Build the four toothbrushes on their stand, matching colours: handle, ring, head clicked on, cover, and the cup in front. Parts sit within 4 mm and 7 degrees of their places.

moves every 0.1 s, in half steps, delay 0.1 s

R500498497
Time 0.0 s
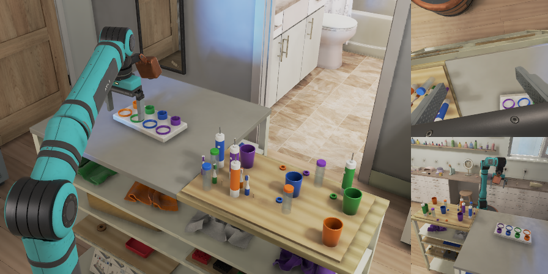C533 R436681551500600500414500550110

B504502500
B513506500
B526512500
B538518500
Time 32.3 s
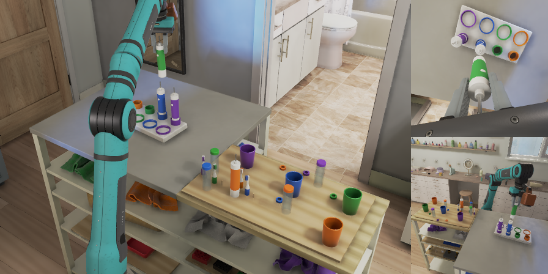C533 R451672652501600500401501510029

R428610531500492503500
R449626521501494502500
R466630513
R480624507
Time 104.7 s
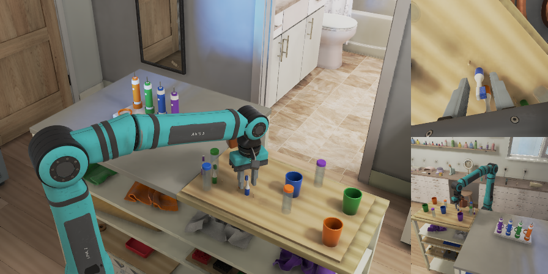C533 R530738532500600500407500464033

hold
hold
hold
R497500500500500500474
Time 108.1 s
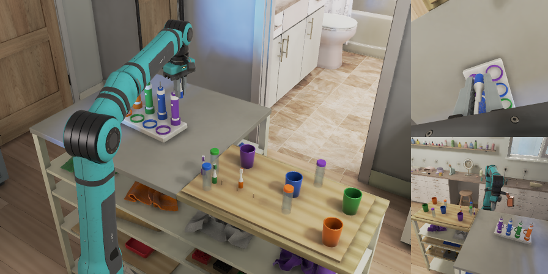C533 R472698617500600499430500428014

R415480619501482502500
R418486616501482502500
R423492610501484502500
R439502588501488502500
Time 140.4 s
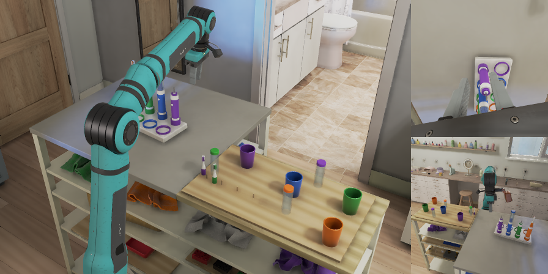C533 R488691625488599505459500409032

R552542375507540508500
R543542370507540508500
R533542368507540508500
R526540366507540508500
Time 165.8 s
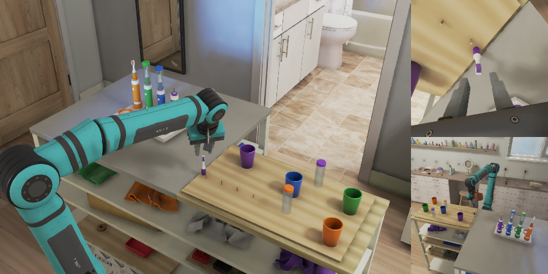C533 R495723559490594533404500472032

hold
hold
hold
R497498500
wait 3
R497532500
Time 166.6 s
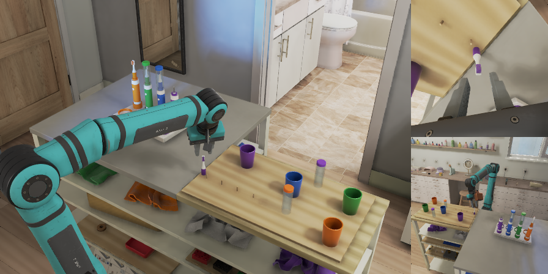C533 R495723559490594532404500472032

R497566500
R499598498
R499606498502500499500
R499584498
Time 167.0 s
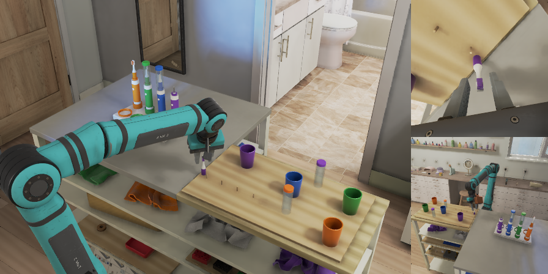C533 R495733559490594532404500472032

R499552498
R499522498
hold
hold
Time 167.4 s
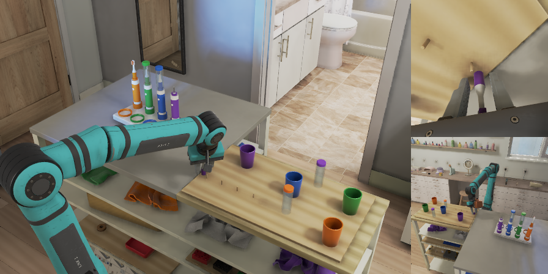C533 R495742559491594533404500472032

R499500498500500500474
hold
hold
hold
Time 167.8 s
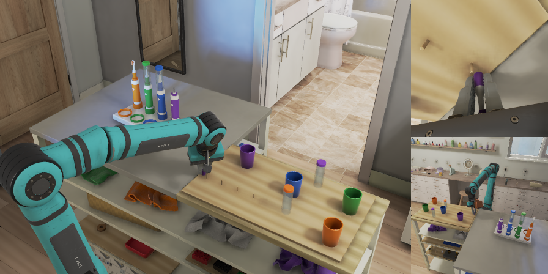C533 R495742559491594533404500472014

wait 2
R499482498
R498466501
R492446515500504500500
R483434536500510500500
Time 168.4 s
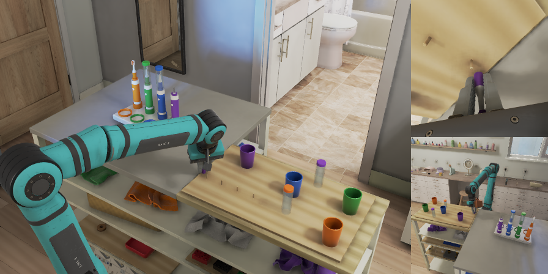C533 R494739560491594533404500473014

R473426566500516500500
R465424591501524502500
R460424609501528502500
R457426618503530500500
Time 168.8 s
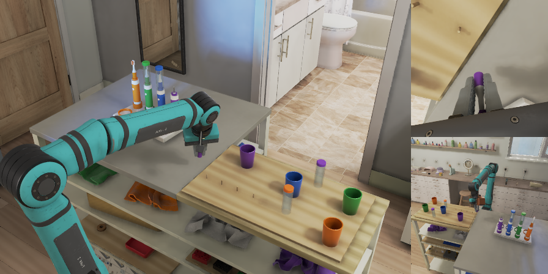C533 R491728570494594533402500482014

R453428623503532500500
R453430623503532500500
R452434624502532499500
R452434624502532499500
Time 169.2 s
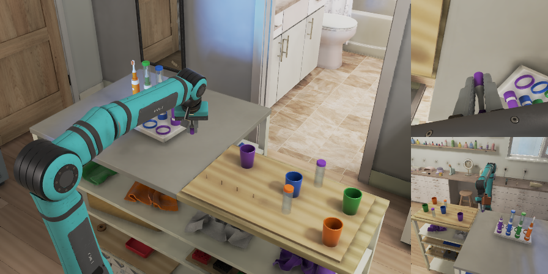C533 R483716592501594534400500502014

R452436624503532500500
R452436624501532502500
R452438624501532502500
R452438624500532500500
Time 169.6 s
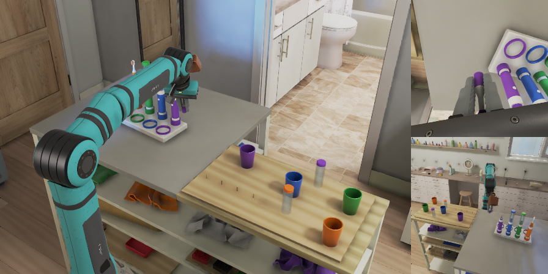C533 R476707610506594533402500517014

R453442623502532499500
R455446616502532499500
R464460595503526500500
R473474569503520500500
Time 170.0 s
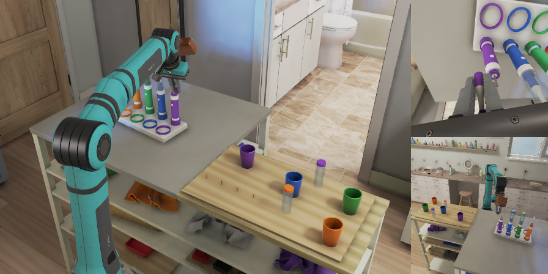C533 R469699630512594531406501535014

R483486539
R492492518
R497496505
hold
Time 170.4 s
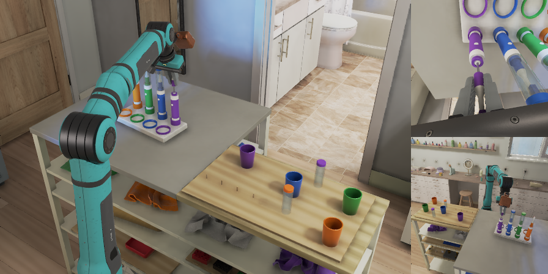C533 R466696637514594531409500541014

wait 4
R502496496
hold
hold
hold
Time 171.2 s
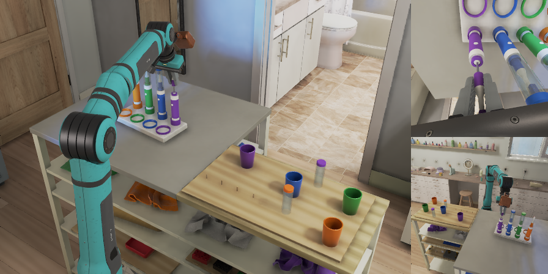C533 R467696637514594532409500541014

R500498497
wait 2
R500502497
R500506497
R500512497
R500518497
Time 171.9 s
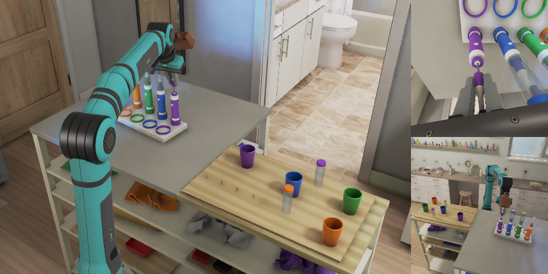C533 R467698637514594532409500541014

R500526497
R500532497498500501500
R500536497
R500538500
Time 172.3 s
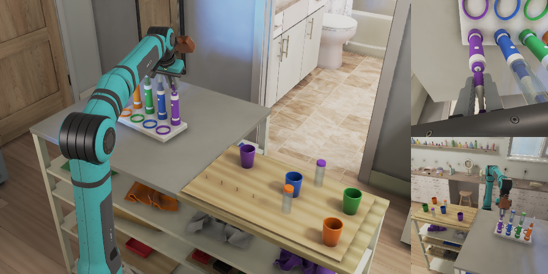C533 R467702636514594531409500541014

R500530500
hold
R502502499
R502492499
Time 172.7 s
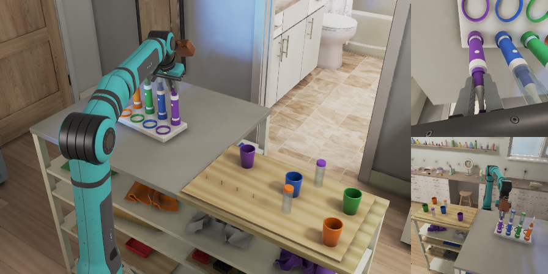C533 R467704636514594532409500541014

R502490499
hold
hold
hold
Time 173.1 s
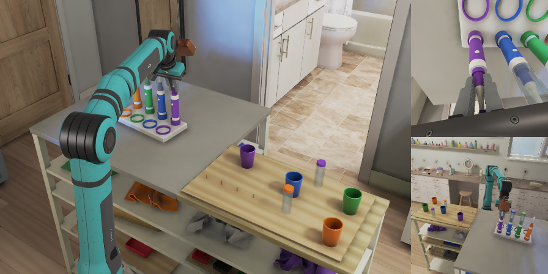C533 R467704637514594531409500541014

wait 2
R499500498
R499504498502500499516
hold
R500502497
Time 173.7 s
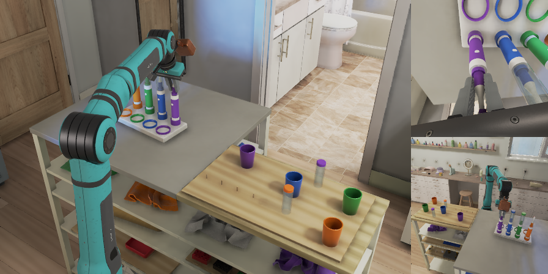C533 R467704637514594531409500541030

R500500497500500500500
R500496497
R500482497
R500462497
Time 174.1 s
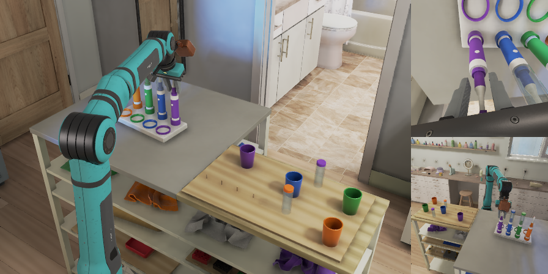C533 R467705637514594531409500541030

R500426497
R502398496
R508388485
R519400467498500501500
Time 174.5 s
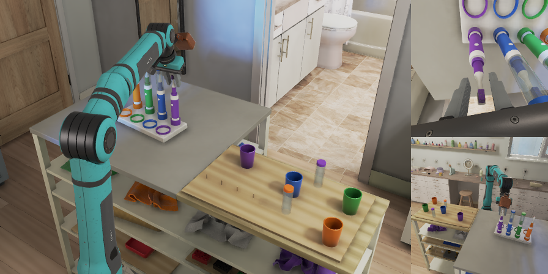C533 R467696637514594531409500541030

R541428438496500501500
R563458411493500504500
R581486392493500504500
R590506387493500504516
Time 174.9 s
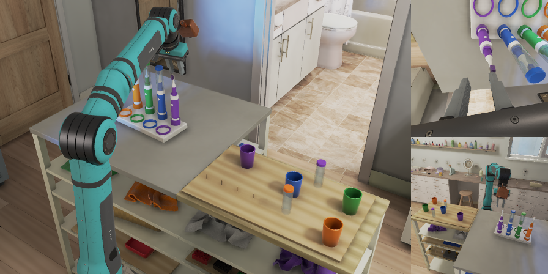C533 R472683629513595529409500541030

R597520389491500502500
R601526393490500504500
R606530399490500504500
R609528402490500504500
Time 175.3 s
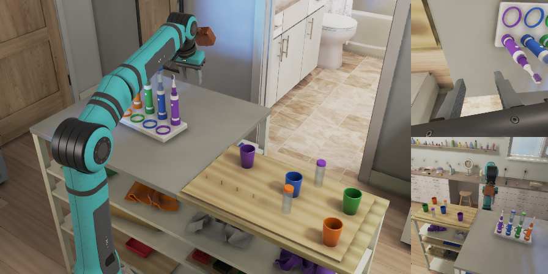C533 R487685612511596525409500541046

R611530405491500502500
R614530408491500502500
R618530413491502502500
R619530414490502504500
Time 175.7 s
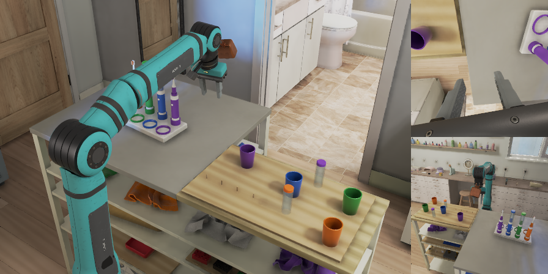C533 R505690597509597521409499540046

R620530419490500504500
R622530420491500502500
R621530423491500502500
R623530425491500502500
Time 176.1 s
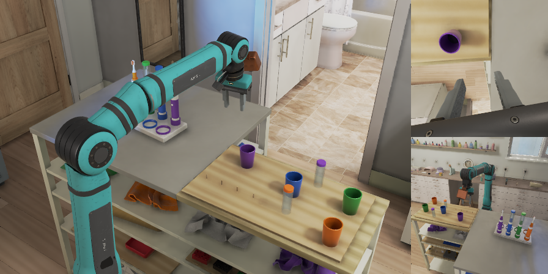C533 R526696582506599516409499541046

R624532426490500504500
R624532426490500504500
R624532426491500502500
R624532426491500502500
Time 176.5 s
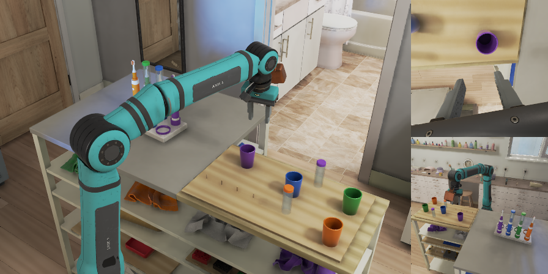C533 R544700572504599511409499541046

R623534425491500502500
R621534426490500501500
R620536424490500501500
R617538424491500502500
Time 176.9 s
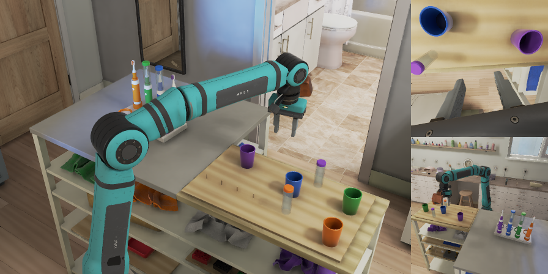C533 R566707559502600506409499541046

R613542423491500502500
R603544426491500502500
R579544442
R554536458496500501500
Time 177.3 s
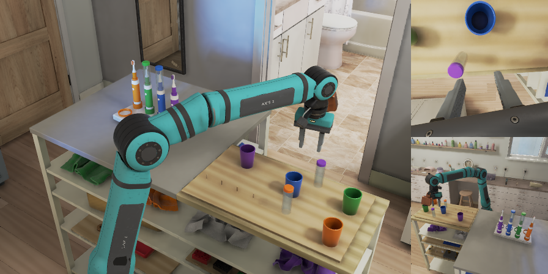C533 R583713548501600503409499541046

R527524476497500500500
R511510488
hold
hold
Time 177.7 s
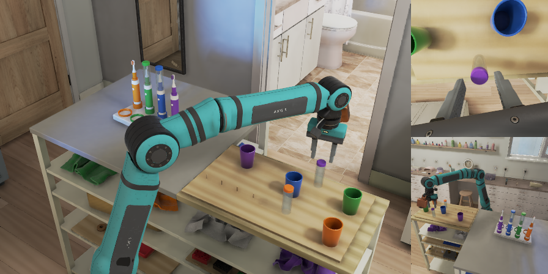C533 R590718543500600501409500541046

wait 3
R496496501
R494496502
hold
hold
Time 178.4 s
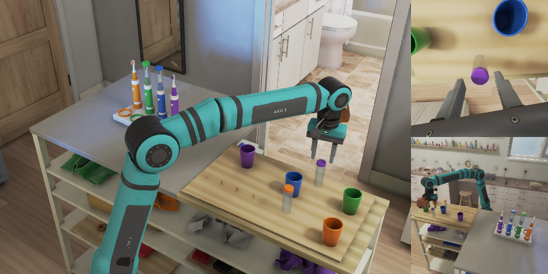C533 R590718543500600500409500541046

hold
hold
R496532498
R496562498
R496566498
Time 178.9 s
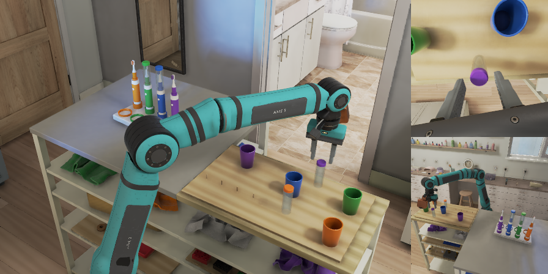C533 R589720543500600500409500541046

R497546500
R497520500
hold
hold
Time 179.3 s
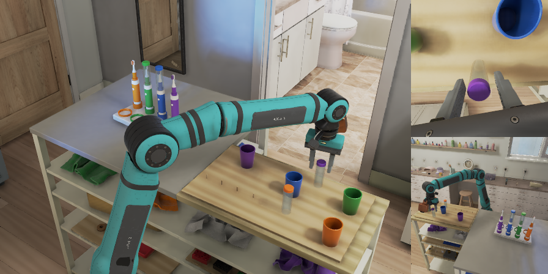C533 R589728543500600500409500541046

R497498500500500500480
hold
hold
hold
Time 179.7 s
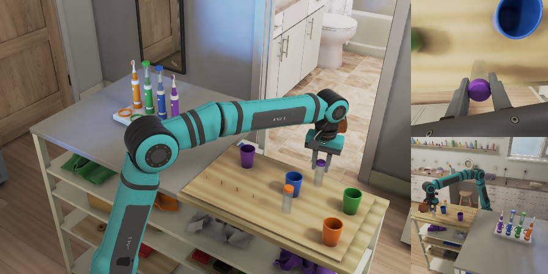C533 R589728543500600500409500541029

hold
R499498498500500500496
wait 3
R491484502
R481468511
R455448531
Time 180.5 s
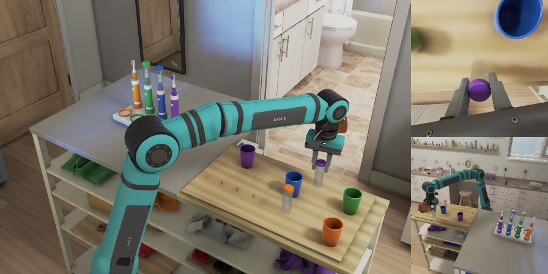C533 R589728543500600500409500541029

R427436550
R405432567
R391430576
R385434582
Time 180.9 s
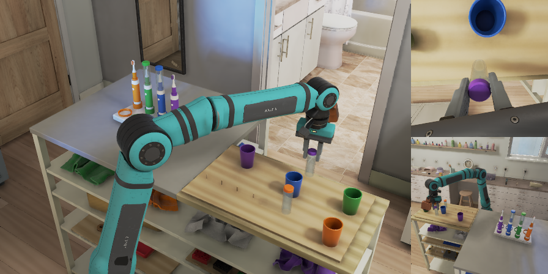C533 R580720550500600500409500541029

R385434584
R382438584
R384438586
R382440584
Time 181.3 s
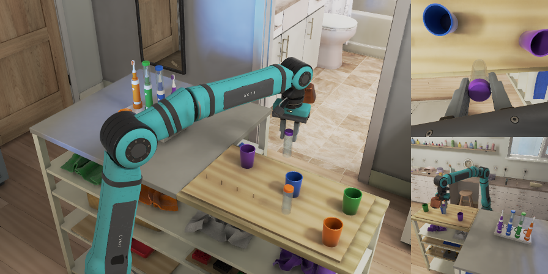C533 R560708565500600500409500541029

R382440584
R382440584
R381442586
R382442587
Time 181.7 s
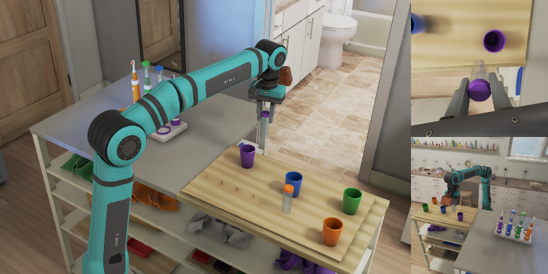C533 R544700577500600500409500541029

R381442586
R382442584
R382442584
R381444586
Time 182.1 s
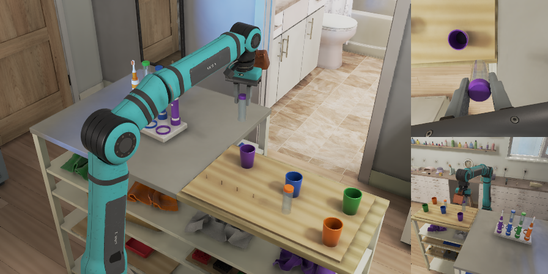C533 R526691591500600500409500541029

R381444586
R381444586
R384446586
R382446587
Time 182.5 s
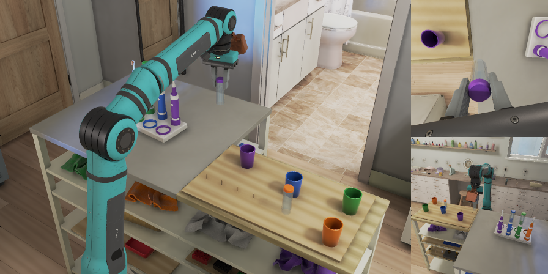C533 R505681607500600500409500541029

R382448587
R381450586
R381452586
R382458584
